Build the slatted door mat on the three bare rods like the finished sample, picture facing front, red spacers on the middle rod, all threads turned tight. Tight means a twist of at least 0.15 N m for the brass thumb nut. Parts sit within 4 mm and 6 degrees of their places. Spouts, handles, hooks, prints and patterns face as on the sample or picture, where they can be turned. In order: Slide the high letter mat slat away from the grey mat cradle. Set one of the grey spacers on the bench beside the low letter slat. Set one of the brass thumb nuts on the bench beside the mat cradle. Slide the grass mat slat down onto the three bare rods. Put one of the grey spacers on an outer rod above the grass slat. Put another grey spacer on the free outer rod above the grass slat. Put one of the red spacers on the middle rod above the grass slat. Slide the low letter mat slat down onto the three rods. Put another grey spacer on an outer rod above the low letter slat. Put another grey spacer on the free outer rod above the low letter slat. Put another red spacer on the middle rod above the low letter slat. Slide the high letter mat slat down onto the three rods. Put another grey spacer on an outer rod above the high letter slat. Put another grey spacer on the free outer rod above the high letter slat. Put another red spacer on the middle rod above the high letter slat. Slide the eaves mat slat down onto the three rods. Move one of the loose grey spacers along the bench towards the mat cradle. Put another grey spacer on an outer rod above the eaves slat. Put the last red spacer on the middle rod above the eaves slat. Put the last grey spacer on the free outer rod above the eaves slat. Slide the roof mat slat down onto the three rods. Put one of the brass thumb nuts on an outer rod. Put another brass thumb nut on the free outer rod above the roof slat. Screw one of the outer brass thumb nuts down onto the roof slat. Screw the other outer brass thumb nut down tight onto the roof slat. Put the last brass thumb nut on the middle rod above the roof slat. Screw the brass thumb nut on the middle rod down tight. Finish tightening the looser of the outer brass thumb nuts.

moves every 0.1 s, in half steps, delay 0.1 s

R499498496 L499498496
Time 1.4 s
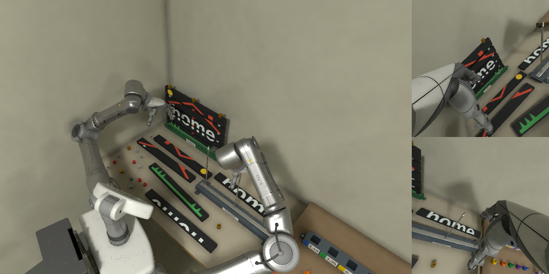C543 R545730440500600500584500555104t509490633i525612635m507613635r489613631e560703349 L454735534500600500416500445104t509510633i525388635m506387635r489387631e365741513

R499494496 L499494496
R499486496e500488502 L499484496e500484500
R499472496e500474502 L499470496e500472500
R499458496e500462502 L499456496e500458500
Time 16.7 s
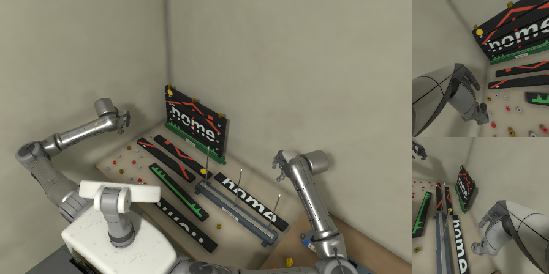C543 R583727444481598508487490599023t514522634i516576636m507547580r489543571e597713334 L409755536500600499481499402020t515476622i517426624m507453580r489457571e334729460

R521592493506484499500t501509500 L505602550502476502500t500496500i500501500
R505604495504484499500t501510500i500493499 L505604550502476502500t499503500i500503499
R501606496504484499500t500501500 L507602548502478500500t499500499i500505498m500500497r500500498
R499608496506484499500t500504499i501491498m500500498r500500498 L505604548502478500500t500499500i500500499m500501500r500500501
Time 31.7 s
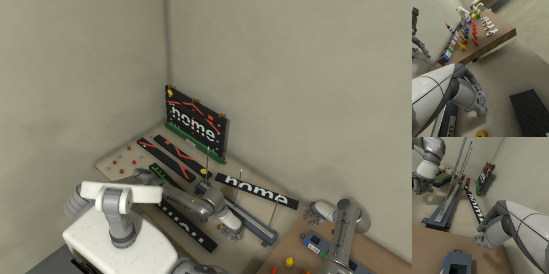C543 R623783427479597512452479585004t516536635i517565636m507547580r489543571e594738333 L539812421499600500412499547004t517464622i519434623m507452570r489454561e436770466

L498512498
L496512499500500498500
L496512501
L498508500
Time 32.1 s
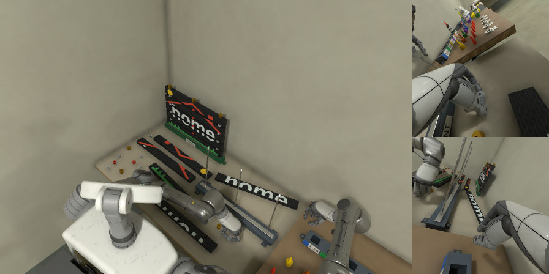C543 R623783427479597512452479585004t516536635i517565636m507547580r489543571e594738333 L539815421500600500412500547004t517464622i519434623m507452570r489454561e435772465

L498504500t500497499i500504498
L498502498t500499500i500501500
Lt500501500i500499500
hold
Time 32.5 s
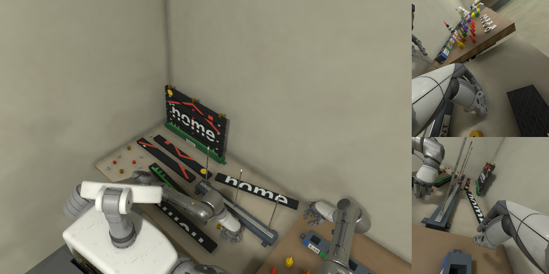C543 R623783427479597512452479585004t516536635i517565636m507547580r489543571e594738333 L539816421500600500412500547005t517465622i519434623m507452570r489454561e435772465

Lt500501500i500499500
Li500499500
Lt500503500i500496500
Lt499506499i499493500m500501503r500501503
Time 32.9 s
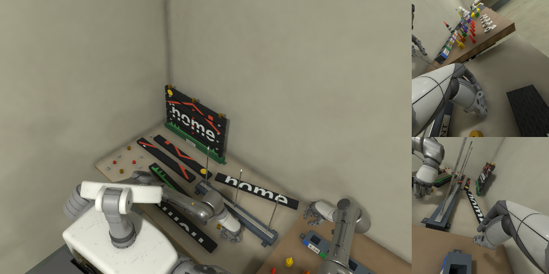C543 R623783427479597512452479585004t516536635i517565636m507547580r489543571e594738333 L539816421500600500412500547007t517466622i519433623m507452570r489454561e435772465

Lt499505500i499493500m500501506r500501506
Li498494500m500500507r500502507
Lm500500506r500501506
Li499498501m500500504r500501504
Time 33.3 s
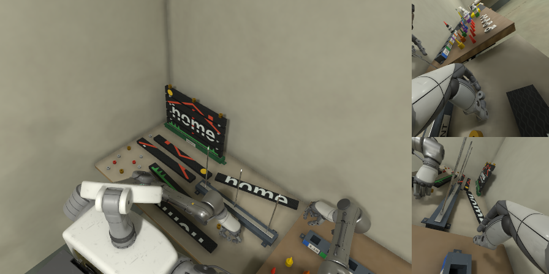C543 R623783427479597512452479585004t516536635i517565636m507547580r489543571e594738333 L539816421500600500412500547016t516471622i517425623m507453577r489456568e435772465

Lm500500503
Lt500499499
Lt500496499i500504499m500500499r500500499
L498498500t501495499i501505499m500500496r500500497
L498486500t500496499r500500497
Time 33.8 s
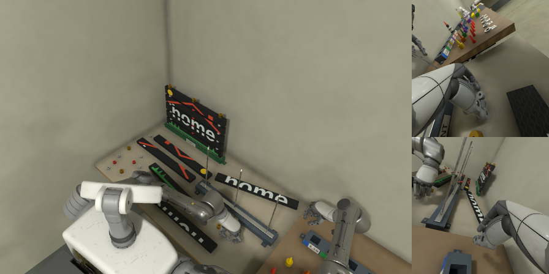C543 R623783427479597512452479585004t516536635i517565636m507547580r489543571e594738333 L539816421500600500412500547013t516469622i517426623m507453579r489457570e435772465

L496472501t500503501i500500501m500500502r500500502
L488462509502496500500
L476458520502494500500i499498501
L456466541504488501500t500503500i500498500
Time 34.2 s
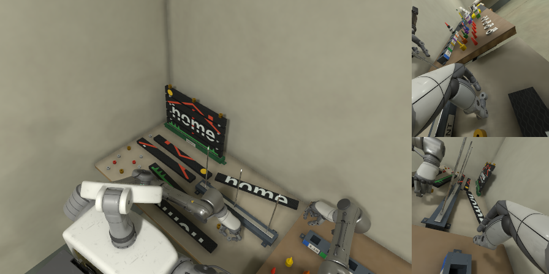C543 R623783427479597512452479585004t516536635i517565636m507547580r489543571e594738333 L537810423500600501410500545014t516471622i518427624m507453580r489457571e433770467

L438480559506484501500
L426490572507480503500
L419496578507480503500
L418498580507478503500
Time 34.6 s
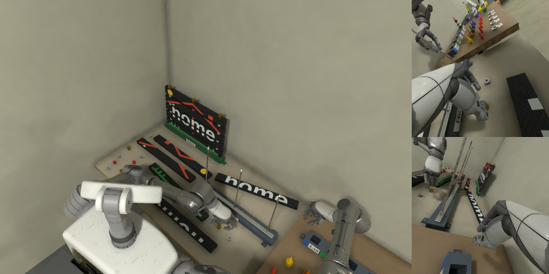C543 R623783427479597512452479585004t516536635i517565636m507547580r489543571e594738333 L522807438499600505405497532017t516472622i518426624m507453580r489457571e417769473

L420498580507478503500
L419496578507478503500e414478518
L420496580509480502500
L420498580509480502500
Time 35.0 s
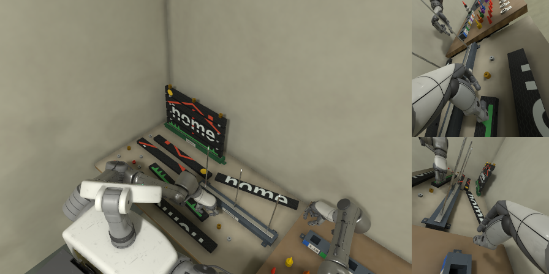C543 R623783427479597512452479585004t516536635i517565636m507547580r489543571e594737333 L508806453497600509402496518017t516473622i518426624m507453580r489457571e398765476

L420498580509478502500
L420498580509478502500
L420498580507478503500
L420498580507478503500
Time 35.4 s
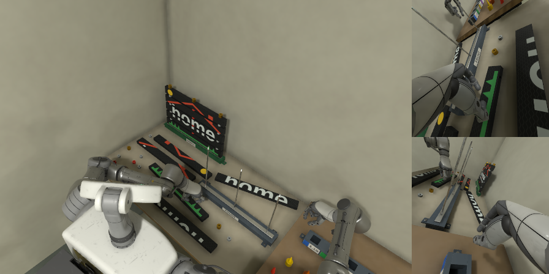C543 R623783427479597512452479585004t516536635i517565636m507547580r489543571e594738334 L491806470494599514400494503017t516473622i518426624m507453580r489457571e380760476

L420496580509478502500
L420498580509480502500
L420498580509480502500
L422496579509478502500
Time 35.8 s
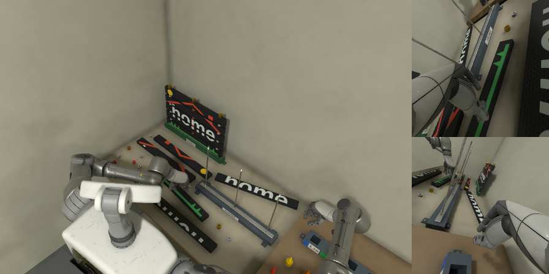C543 R623783427479597512452479585004t516536635i517565636m507547580r489543571e594738334 L474806487491598518401493487017t516473622i518426624m507453580r489457571e364753473

L420496580509478502500
L420498580509478502500
L420498580508478500500
L420498580508478500500
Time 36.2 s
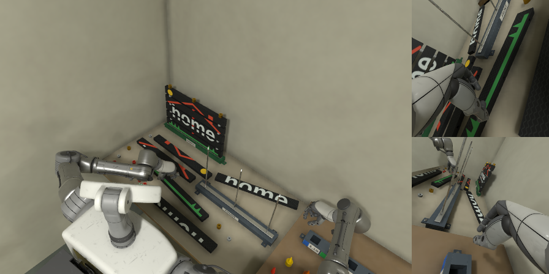C543 R623783427479597512452479585004t516536635i517565636m507547580r489543571e594738334 L458805504486597522404493471017t516473622i518426624m507453580r489457571e353746470

L420498580509478502500
L420496580509478502500
L422496579509478502500e475474491
L422496579509478502500e482478494
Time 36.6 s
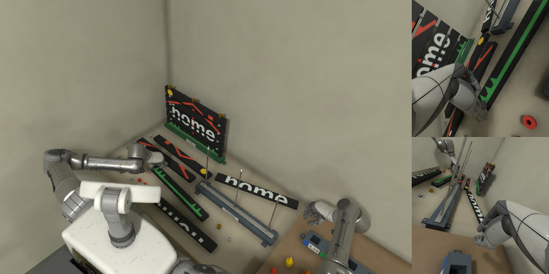C543 R623783427479597512452479585004t516536635i517565636m507547580r489543571e594738334 L439805523482595524411495454017t516473622i518426624m507453580r489457571e345740467

L422498579509478502500e484482493
L420498580509480502500
L422496579509480502500
L422496579509478502500
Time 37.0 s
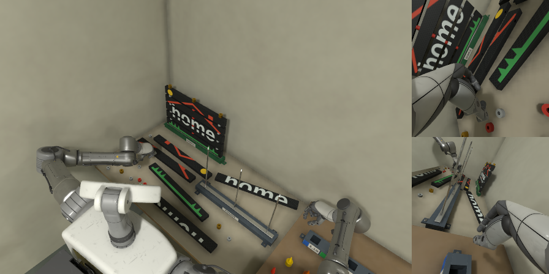C543 R623783427479597512452479585004t516536635i517565636m507547580r489543571e594738334 L424805538477594526418496443017t516473622i518426624m507453580r489457571e342736465

L422496579509478502500
L425498575509478502500
L434496569508482500500
L450496550506486501500
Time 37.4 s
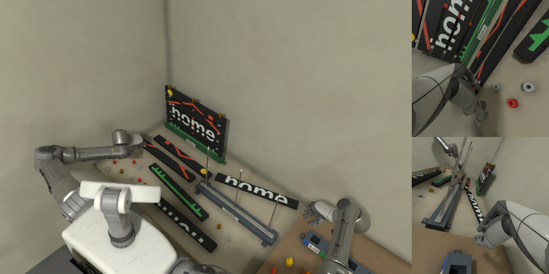C543 R623783427479597512452479585004t516536635i517565636m507547580r489543571e594738334 L408805555472592527428498430017t516473622i518426624m507453580r489457571e342736465

L466496532504490501500
L485498514
hold
hold
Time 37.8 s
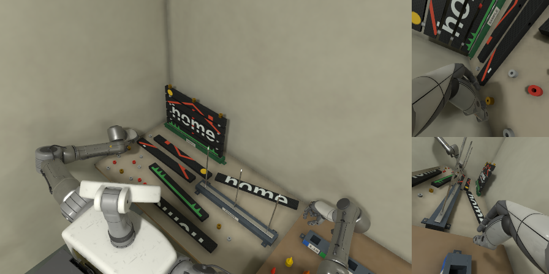C543 R623783427479597512452479585004t516536635i517565636m507547580r489543571e594738334 L402804562470592527432500426017t516473622i518426624m507453580r489457571e342737466

hold
hold
hold
L501498496
hold
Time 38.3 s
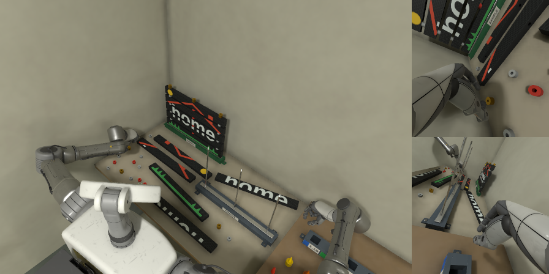C543 R623783427479597512452479585004t516536635i517565636m507547580r489543571e594738334 L402804561470591527432500426017t516473622i518426624m507453580r489457571e342737465

hold
hold
L496506501
L493516504
L489528507
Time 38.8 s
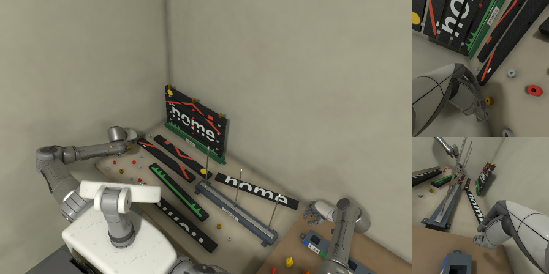C543 R623783427479597512452479585004t516536635i517565636m507547580r489543571e594738334 L402806562470592527432500426017t516473622i518426624m507453580r489457571e342738465

L488536509
L488536509502500500500
L488534509
L491526506
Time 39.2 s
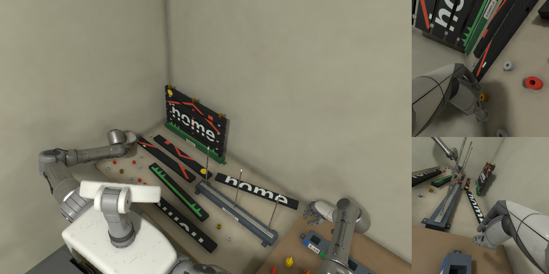C543 R623783427479597512452479585004t516536635i517565636m507547580r489543571e594738334 L399814564470591528432500426017t516473622i518426624m507453580r489457571e344743465

L493518506t500498500i500502500
L497510503t501495500i500505500
L498504500
L496506499t501495500i501504500
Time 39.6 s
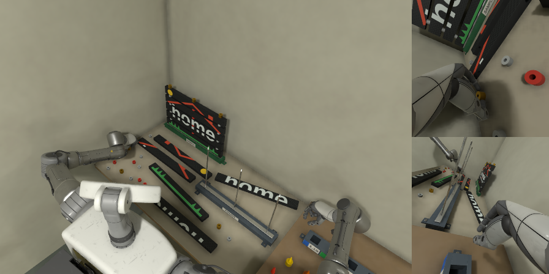C543 R623783427479597512452479585004t516536635i517565636m507547580r489543571e594738334 L399816565471591528432501427012t516469622i518429623m507453580r489457571e345745465

Lt501495500i501505500
Lt501495500
Lt501495500
Lt500499500i500501500
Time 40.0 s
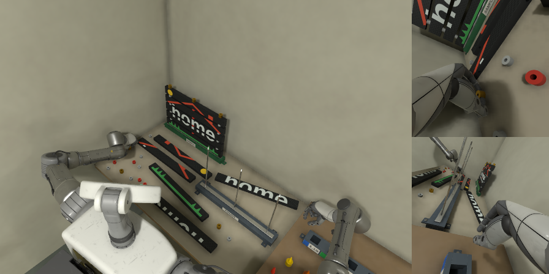C543 R623783427479597512452479585004t516536635i517565636m507547580r489543571e594738334 L399816565471591528432501427006t517465622i518431623m507453580r489457571e345745465

Lt500497499i500504499m500500497r500500498
Lt500497498r500500497
Lt500496499i501505499m500500496r500500497
Lt500496499m500500497r500500497
Lt500496499m500500497r500500497
Lt500496499m500500497r500500497
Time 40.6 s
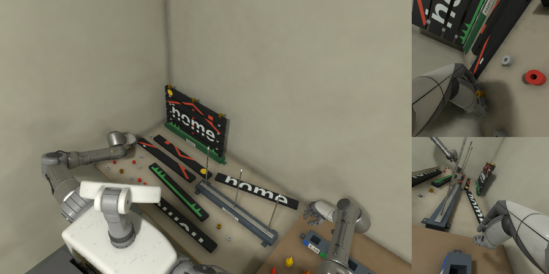C543 R623783427479597512452479585004t516536635i517565636m507547580r489543571e594738334 L399816565471591528432501426006t517464622i518431623m507453575r489457567e345745465

L497496497
L499486494t500496499m500500497r500499497
L509472484500502502500
L526464469500504502500t500498500i500503499m500499498r500499498
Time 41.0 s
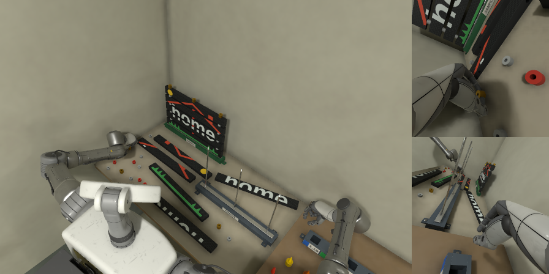C543 R623783427479597512452479585004t516536635i517565636m507547580r489543571e594738334 L399814564470591528432500427006t517464622i518432624m507453572r489456563e344743465

L548468450500508500500t500498500m500499500r500499500
L563478436500512500500m500500501r500500501
L573484426500512500500m500500502r500500502e498500498
L576486421498514500500
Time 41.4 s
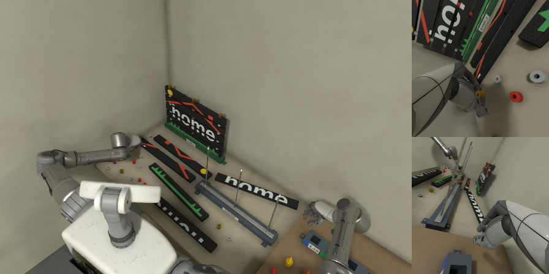C543 R623783427479597512452479585004t516536635i517565636m507547580r489543571e594738334 L412809552472591531427501432007t517465623i518432623m507453572r489455564e342742464

L578488419498514500500t500497499
L580488418500514498500t500496499i501504499
L580486418500514498500t500495498i501505498m500500499r500500499
L578486421498514500500t500495498m500500498r500499498
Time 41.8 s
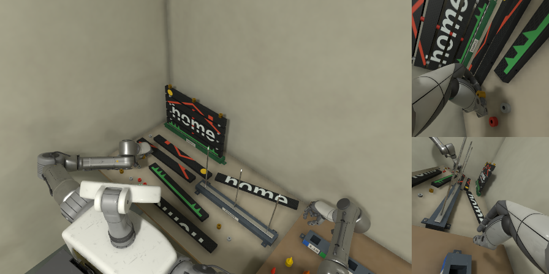C543 R623783427479597512452479585004t516536635i517565636m507547580r489543571e594738334 L428806536476591533420501439006t517465622i518432624m507452573r489455565e343745463

L578488421498514500500t500494498
L578488421500514500500t500495499m500500498
L576488419500514500500t500495499r500500499
L576486421498514500500e543528517
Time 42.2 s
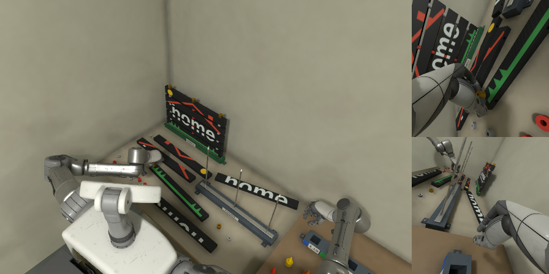C543 R623783427479597512452479585004t516536635i517565636m507547580r489543571e594738334 L445804519478591536415500448006t517464622i518432623m507452570r489454563e349751465

L578486421498514500500e549530517
L578488421500512498500e555536516
L578488419500512498500t500496499
L576488421498514500500t500495499
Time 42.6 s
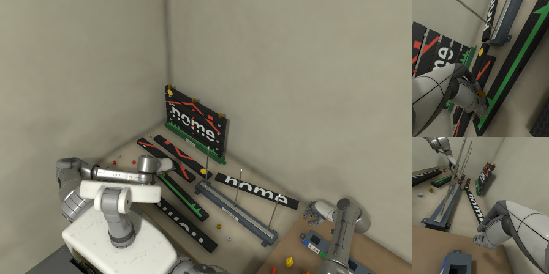C543 R623783427479597512452479585004t516536635i517565636m507547580r489543571e594738334 L462802503482591537410501456006t517465622i518432623m507452570r489454562e360758468

L576488421498518500500t500495498
L576492421500520500500t500495499
L576496419500526500500t500496499i500504499
L576500421500532500500t500497499i500503499m500500502r500500501
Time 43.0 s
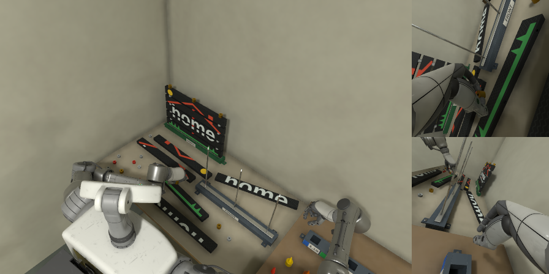C543 R623783427479597512452479585004t516536635i517565636m507547580r489543571e594738334 L481800484488591540404500473006t517465623i518432623m507452570r489454562e374766470

L574504421498538500500t500497499r500501502e560514511
L574508419498540498500t500497499m500500502e560508511
L574508421498542498500t500496499
L574508421500542498500t500495499i501504499
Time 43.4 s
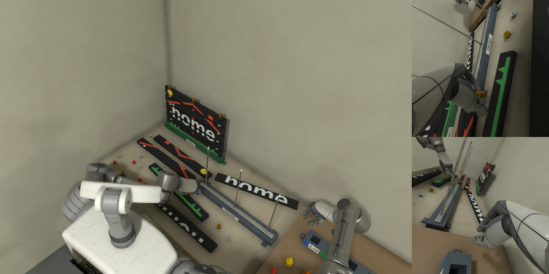C543 R623783427479597512452479585004t516536635i517565636m507547580r489543571e594738334 L497802468500591542400499501006t517465622i518432624m507452572r489455564e387769472

L574508421500540498500t500495498i501505498
L574508421498540498500t500494498m500500499r500499499
L575506423498542500500t500495498m500500498
L573506424498542500500t500495498r500499498
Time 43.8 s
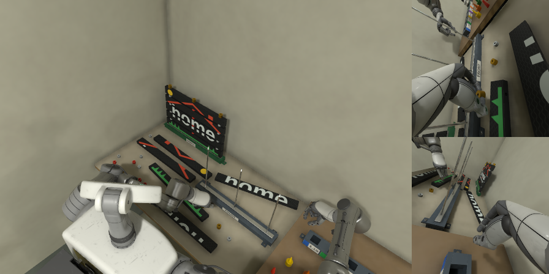C543 R623783427479597512452479585004t516536635i517565636m507547580r489543571e594738333 L512804454510591540404499527006t517464622i518432623m507452571r489455563e403770473

L574508421498542498500t500495498
L574508421498542498500
L575506423500540498500
L575506423498540498500
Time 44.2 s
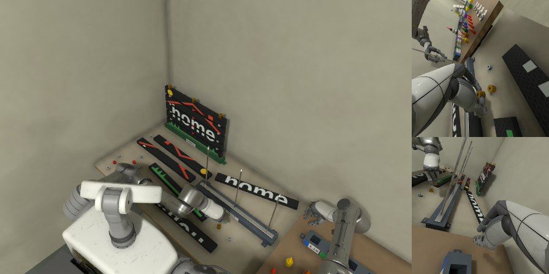C543 R623783427479597512452479585004t516536635i517565636m507547580r489543571e594738333 L529805437521591536416499554006t517464622i518432623m507452570r489454562e420768473

L573508424498542498500
L573506426498542498500
L570506431498538498500
L565504436498534498500
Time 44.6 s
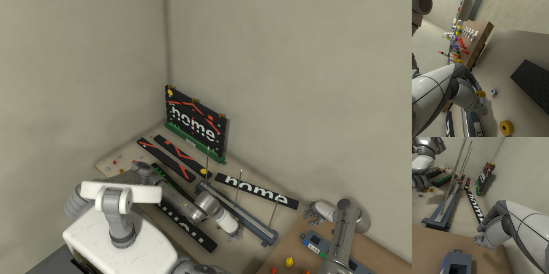C543 R623783427479597512452479585004t516536635i517565636m507547580r489543571e594738333 L545808421530591527435499576006t517464622i518432623m507452570r489454562e438763470

L549502452500526498500
L532500468500518498500
L513500487t500495499m500500499
Lt500496499
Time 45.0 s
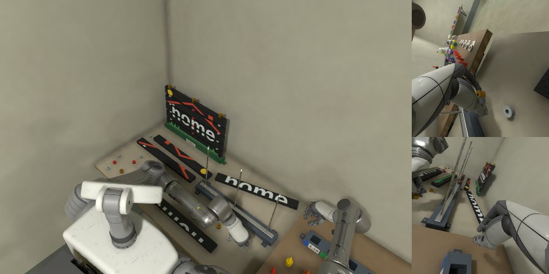C543 R623783427479597512452479585004t516536635i517565636m507547580r489543571e594738333 L553808413534591523446499584006t517464622i518432623m507452570r489454562e448759468

L498498500498500500500t499497500i500503499m500500501r500500501
Lt500497500m500500502r500501502
Lt500497499m500500503
Lt500496499r500501502
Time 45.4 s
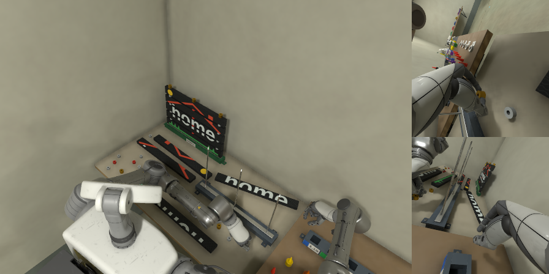C543 R623783427479597512452479585004t516536635i517565636m507547580r489543571e594738333 L553808413534591522446500584006t517465623i518432623m507452572r489455564e448759468

hold
L496496501
L494496501
hold
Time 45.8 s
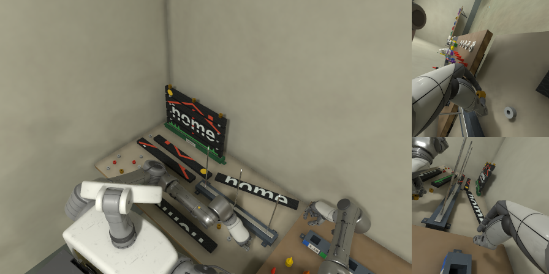C543 R623783427479597512452479585004t516536635i517565636m507547580r489543571e594738333 L553808413534591522446500584006t517465623i518432624m507452573r489455565e448759468

hold
hold
L498502500
L498506500
L498508498
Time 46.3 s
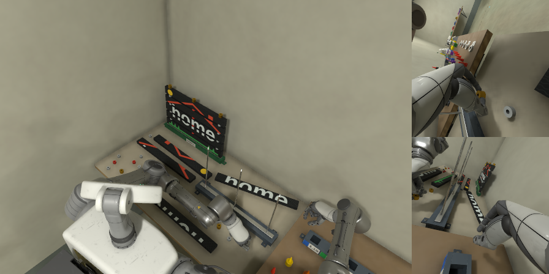C543 R623783427479597512452479585004t516536635i517565636m507547580r489543571e594738333 L553809414534591522446500584006t517465623i518432624m507452573r489455565e448759468

L498510498
L496512499
L496514499
L498514498
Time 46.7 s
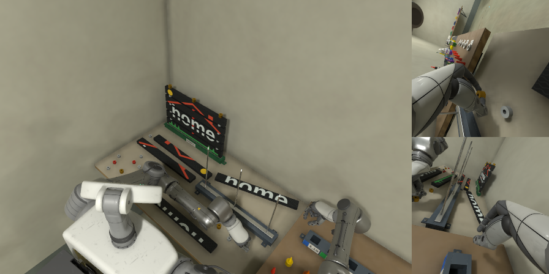C543 R623783427479597512452479585004t516536635i517565636m507547580r489543571e594738333 L553812414534591522446500584006t517465623i518432624m507452573r489455565e447761467

L498514498
L498512500
L498512500
L498508500
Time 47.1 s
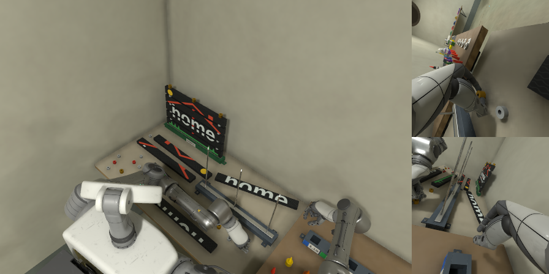C543 R623783427479597512452479585004t516536635i517565636m507547580r489543571e594738333 L553815414534591522446500584006t517465623i518432624m507452573r489455565e447762466

L498504498t500497499m500500501
Lt500499500i500501500m500500501
Lt500501500i500499500m500500499
Lm500500499
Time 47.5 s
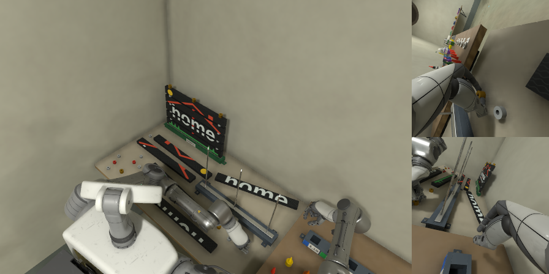C543 R623783427479597512452479585004t516536635i517565636m507547580r489543571e594738333 L553816414534591522446500584008t517466623i518431624m507452573r489455565e447763466

Lt500501500i500499500
Lt500501500i500499500
Lt500503500i500497500
Lt499506500i499494500m500500503r500500502
Li499495500m500501505r500501504
Lt500503499i500498500m500501506r500501505
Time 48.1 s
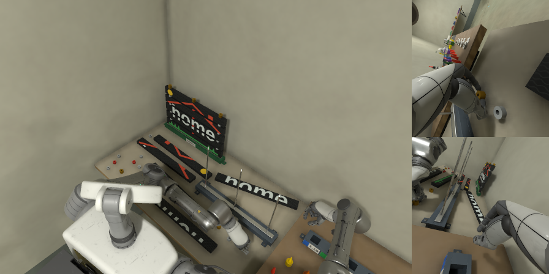C543 R623783427479597512452479585004t516536635i517565636m507547580r489543571e594738333 L553816414534591522446500584016t516471623i517425624m507453575r489456567e447763466

Li500501500
Li500502500m500500503r500500502
Lr500500501
Lr500500501
hold
L496498499
L493490497
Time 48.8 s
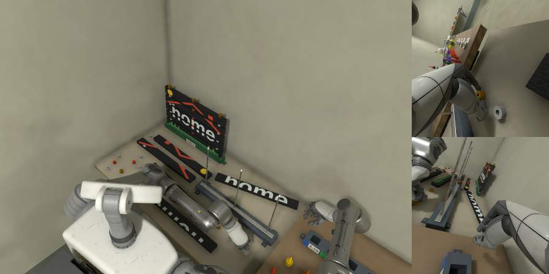C543 R623783427479597512452479585004t516536635i517565636m507547580r489543571e594738333 L553816414534591522446500584015t516472622i517427624m507453580r489457571e447763466

L491482496
L490470492
L488464492
L493458497500502500500
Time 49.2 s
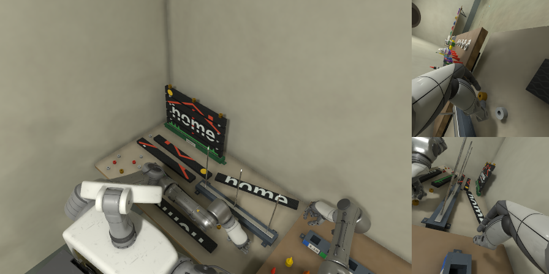C543 R623783427479597512452479585004t516536635i517565636m507547580r489543571e594738333 L551811412534591522446500584015t516472622i517427624m507453580r489457571e446761467

L501458504
L508466506
L508476506
L505486503
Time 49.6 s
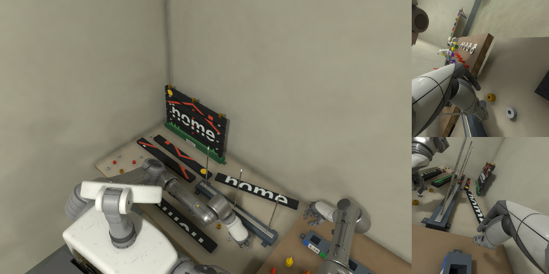C543 R623783427479597512452479585004t516536635i517565636m507547580r489543571e594738333 L552804413534591522447500585015t516472622i517427624m507453580r489457571e448756469

hold
hold
hold
B499504500
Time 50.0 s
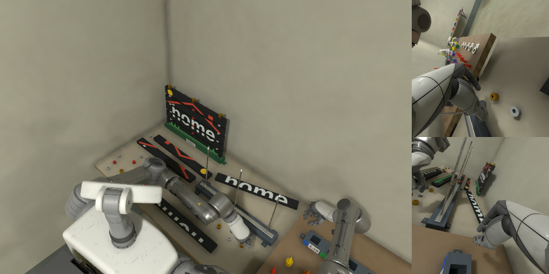C543 R623783427479597512452479585004t516536635i517565636m507547580r489543571e594738333 L553803414534591522447500585015t516472622i517427624m507453580r489457571e449755470

B494515500
B488530500
B483543500
B481550500
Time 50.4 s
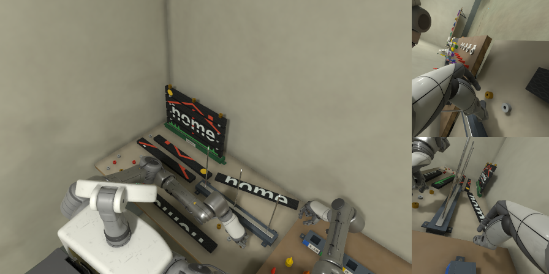C543 R613783429479597512452479585004t516536635i517565636m507547580r489543571e583737336 L542803416534591522447499585015t516472622i517427624m507453580r489457571e437755473

L492496500500500498500 B481550500
B483545500
B487534500
B493518500
